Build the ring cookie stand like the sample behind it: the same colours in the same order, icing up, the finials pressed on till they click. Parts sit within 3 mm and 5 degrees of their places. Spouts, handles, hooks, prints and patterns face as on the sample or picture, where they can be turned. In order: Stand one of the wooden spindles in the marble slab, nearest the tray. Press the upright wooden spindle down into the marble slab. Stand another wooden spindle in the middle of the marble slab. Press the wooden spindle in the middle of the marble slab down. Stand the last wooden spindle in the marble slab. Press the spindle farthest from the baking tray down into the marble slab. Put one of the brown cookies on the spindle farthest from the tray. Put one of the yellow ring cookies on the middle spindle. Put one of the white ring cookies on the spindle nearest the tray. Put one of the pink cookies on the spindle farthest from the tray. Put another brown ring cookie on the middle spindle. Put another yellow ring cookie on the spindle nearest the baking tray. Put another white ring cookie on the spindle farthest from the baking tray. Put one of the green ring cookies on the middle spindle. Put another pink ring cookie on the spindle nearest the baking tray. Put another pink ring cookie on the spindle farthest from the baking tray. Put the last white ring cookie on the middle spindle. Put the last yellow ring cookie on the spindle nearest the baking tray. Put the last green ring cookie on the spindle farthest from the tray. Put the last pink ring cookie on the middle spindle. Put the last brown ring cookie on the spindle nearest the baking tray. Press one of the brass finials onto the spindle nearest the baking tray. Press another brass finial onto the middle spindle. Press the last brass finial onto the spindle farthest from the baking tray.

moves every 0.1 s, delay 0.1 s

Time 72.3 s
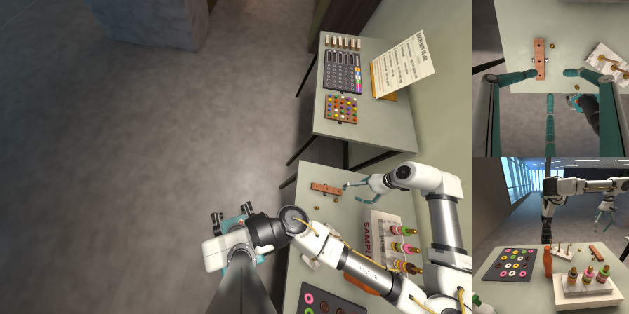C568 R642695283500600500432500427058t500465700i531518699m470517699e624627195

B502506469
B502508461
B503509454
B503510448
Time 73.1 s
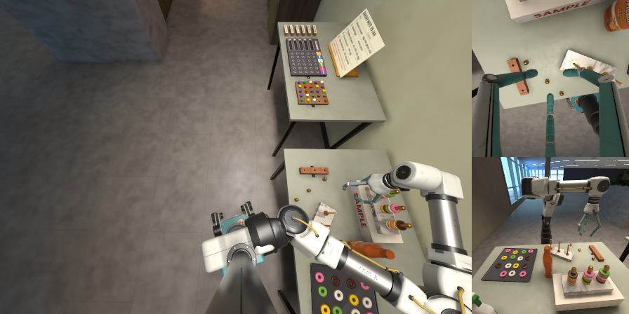C568 R642695283500600500431500427058t500465700i531518699m470517699e623626194

B505515421
B505516417
B505516414
B505517413
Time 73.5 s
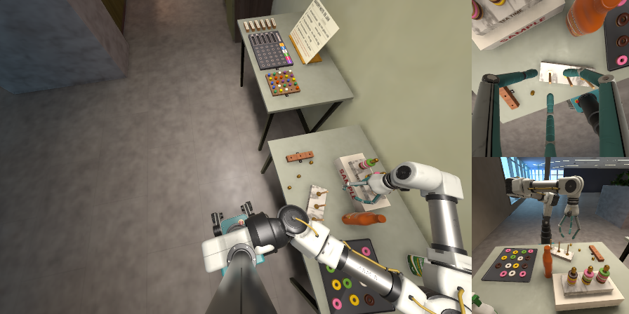C568 R642695283500600500431500427058t500465700i531518699m470517699e623627194

B506517412
B506517411
B506517411
B505517412
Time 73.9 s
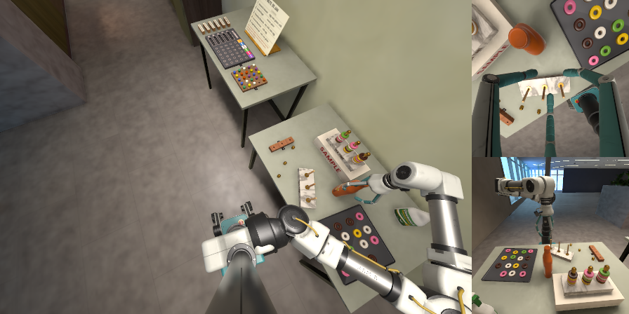C568 R642695283500600500431501427058t500465700i531518699m470517699e623627195

B505516414
B505516416
B506515419
B505515424
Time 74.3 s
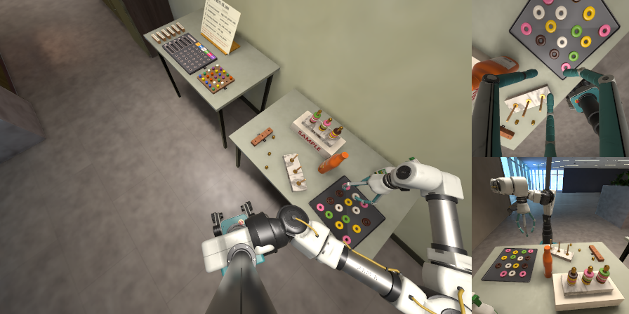C568 R642695283500600501431501427058t500465700i531518699m470517699e624627195

B505514428
B504513434
B504512439
B503510446
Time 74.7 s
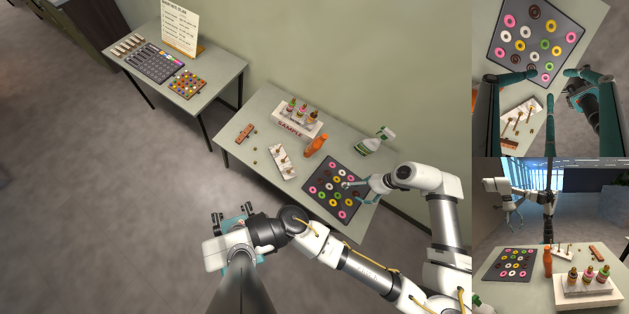C568 R642695283500600501431501427058t500465700i531518699m470517699e624627195

B502509452
B502508459
B502507467
B502505475
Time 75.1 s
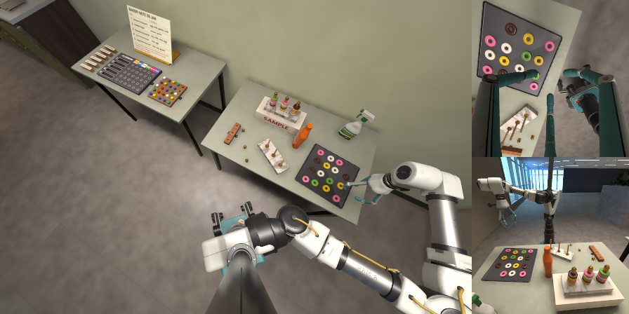C568 R642695283500600501431501427058t500465700i531518699m470517699e624627195

B501503483
B500501491
hold
hold
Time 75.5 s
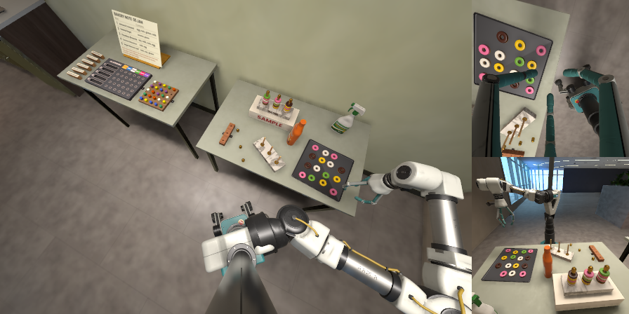C568 R643695283500600501431501427058t500465700i531518699m470517699e624627195

hold
hold
R498500501
R494509511
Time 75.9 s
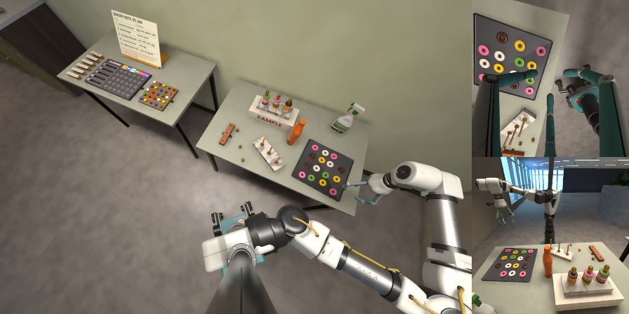C568 R642695283500600500432500427058t500465700i531518699m470517699e624627195

R489521524
R484534538
R480544548e528512546
R478549553e530515554
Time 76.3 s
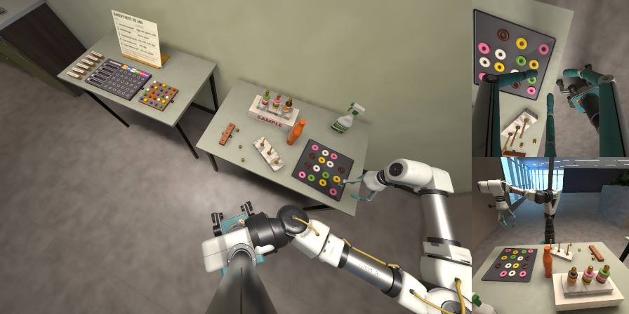C568 R640700289500600500431500427058t500465700i531518699m470517699e627627200

R476551555e529517559
R476551556e527517562
R476551556e524519564
R476552556
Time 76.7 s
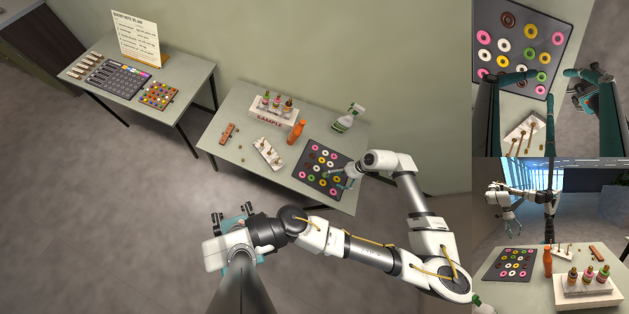C568 R634715305500600500431500427058t500465700i531518699m470517699e636631216

R477552556
R476552556
R477551554
R480550546
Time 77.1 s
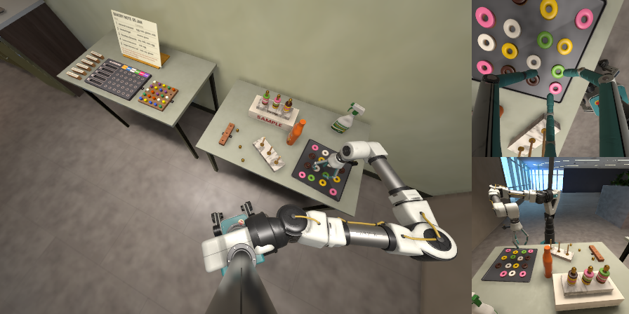C568 R627732322500600500431500427058t500465700i531518699m470517699e641637236

R484548536500500500500
R489541523e500517537
R494532512e500514522
R497520504
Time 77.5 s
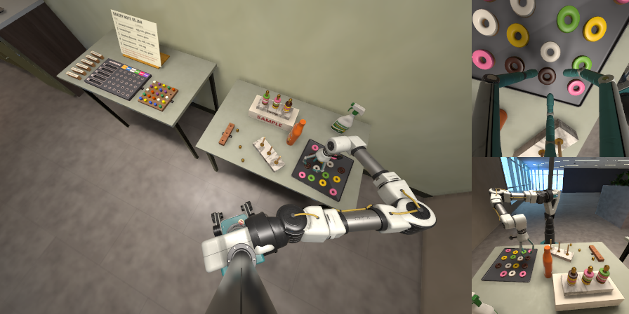C569 R622747334500600499431499427058t500465700i531518699m470517699e642643253

R498510501
hold
R499500499
hold
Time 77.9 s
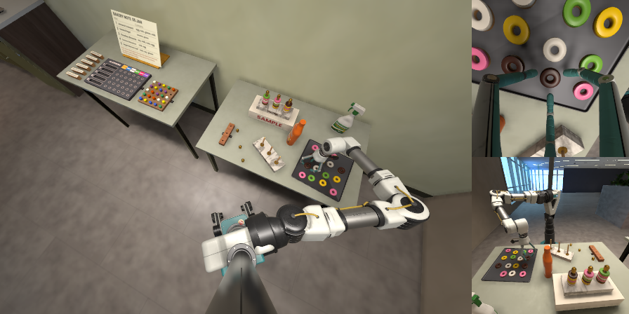C569 R621752336500600499432500427058t500465700i531518699m470517699e642645256

hold
hold
hold
R500498498
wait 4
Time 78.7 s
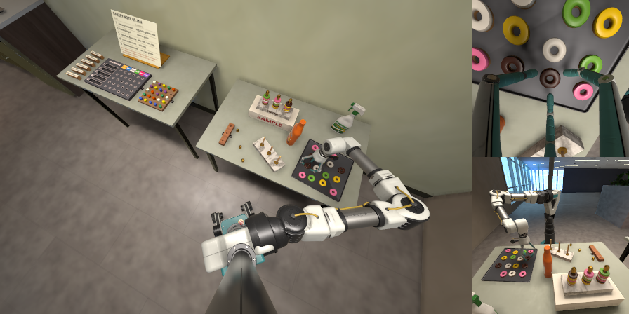C569 R621752335500600500432500427058t500465700i531518699m470517699e642645255

R500503499t500505500i496498500m504498500
R500508499
R500510499t500505500i496498500
R500508499t500505500i496498500m504498500
Rt500505500i496497500
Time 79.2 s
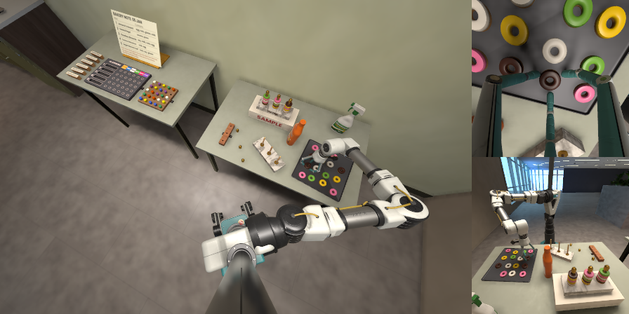C569 R622754335500600499431500427048t500470700i527516699m473515699e642645256

Rt500505500i496497500m504498500
Rt500505500i496498500m504498500
R498497499t500502500i498499500m501499500
R497486500t500505498i493496498m506496498
R493472502t500509497i489493496m511493497
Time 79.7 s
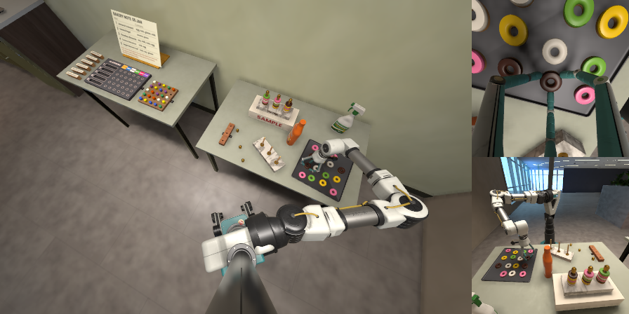C569 R622755335500600500431500427041t500475700i524514700m476514700e642645257

R483459507
R472454512i490494497
R458455519t500507498
R448459524
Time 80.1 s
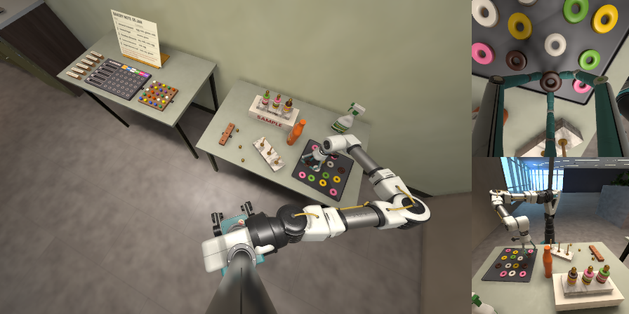C568 R618746337500600500431500427039t500476699i522513699m476514699e642644256

R442461526
R439463527
R438464528
R438465528
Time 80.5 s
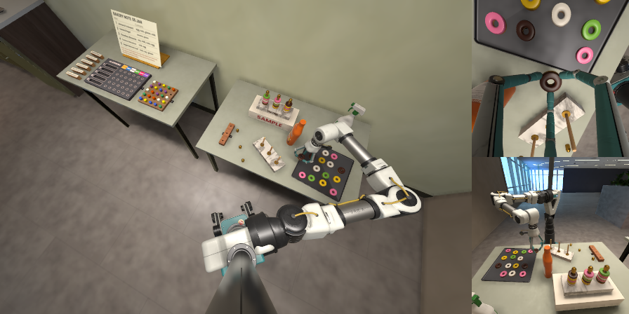C569 R602734345500600500432500427039t500476699i522513699m476514699e641648266

R437466529
R437467529
R436471529
R435474529e469512560
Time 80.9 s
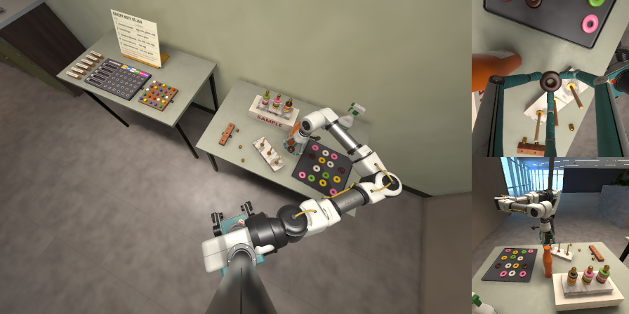C569 R584724354500600500432500427039t500476699i522513699m476514699e636653282

R434481530e465510559
R433487530
R435494529
R439499527
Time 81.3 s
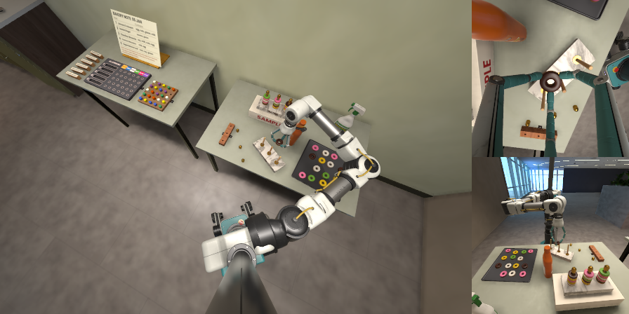C569 R564718363500600499431500427039t500476699i522513699m476514699e626657301

R451503522501500500500
R464506515i490496498
R479505508
hold
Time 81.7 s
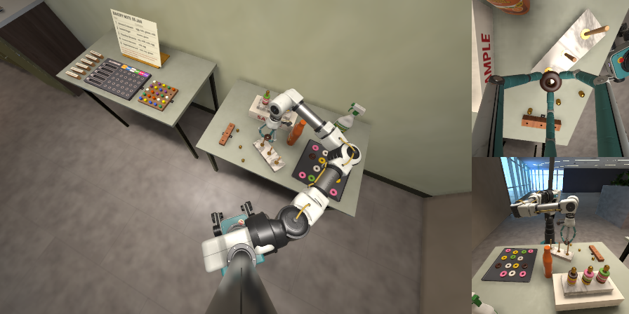C569 R549719371500600499431500427039t500476699i522513699m476514699e615660314

R496501500
R498500499
hold
hold
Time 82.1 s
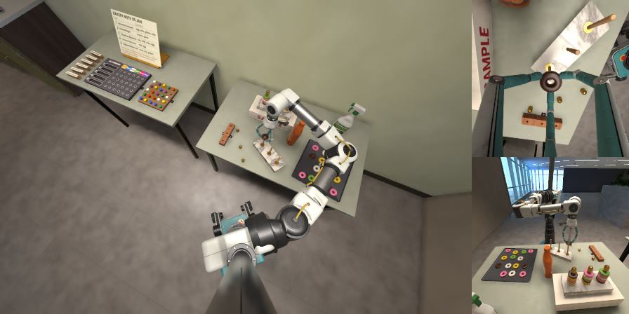C569 R546720372500600500431500427039t500476699i522514699m476514699e613660315

R500500499
R501503500
R501511500
R501521500i490494497m511494497
R500532499
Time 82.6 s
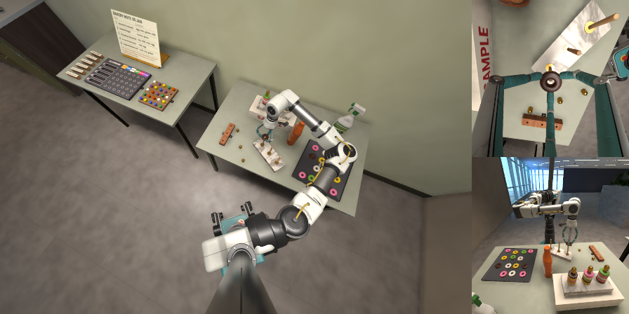C569 R546722372500600500431500427039t500476699i522514699m476514699e613661315

R499540499
R499545499
R499546500
R499542500
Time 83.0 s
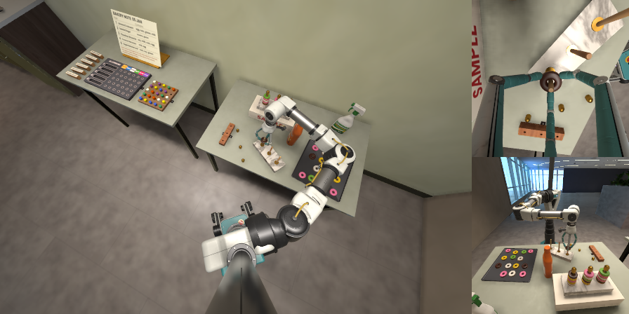C569 R546734372500600500431500427039t500476699i522513699m476514699e614664314

R499537499
R499527499
R499518499
R500510499
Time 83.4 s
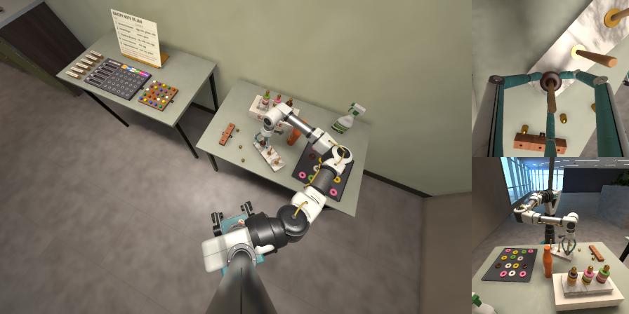C569 R546745372500600500432500427039t500476699i522513699m476514699e613668314

R500504499
hold
hold
R499499499t500503500i495497499m506497499
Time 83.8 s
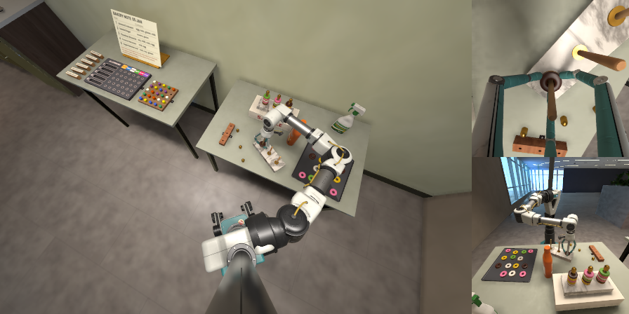C569 R546747373500600500431500427039t500476699i522513699m477514699e613669314

R499498499t500499500i500500501m500500501
Ri501501500m499500500
Rt500499500i501501500m499501500
Rt500498499i502501499m498501499
Rt500497500i502501500m498501500
Rt500492500i506503500m494503500
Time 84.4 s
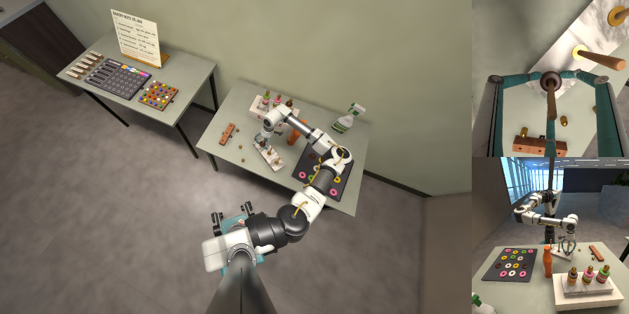C569 R546747372500600500431500427043t500474699i524514700m475515699e613669314

R500494499i505503500m496502500
R500481499t500495500
R500464499m499500500
R499446499
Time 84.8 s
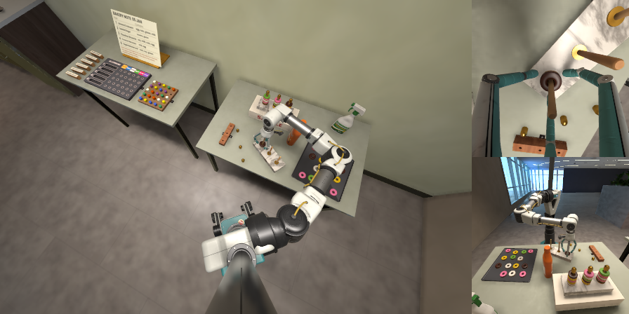C569 R546746372500600500431500427056t500466699i530517699m470518699e613669314

R500434498e501478503
R502429496500501500500
R508433492500502500500
R521449483500504500500
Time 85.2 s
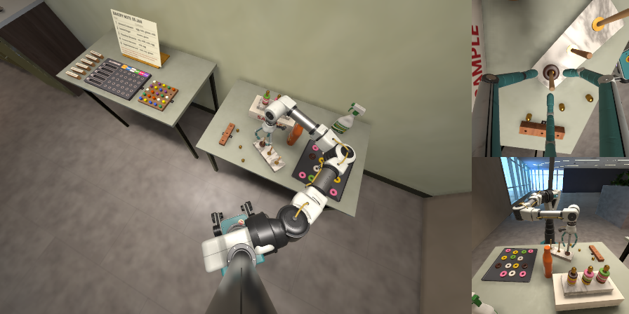C569 R547729372500600500431500427057t500465699i530517699m470517699e614663314

R535468475500507500500
R550486467499511500500
R559498463499513500500
R564508463499514500500
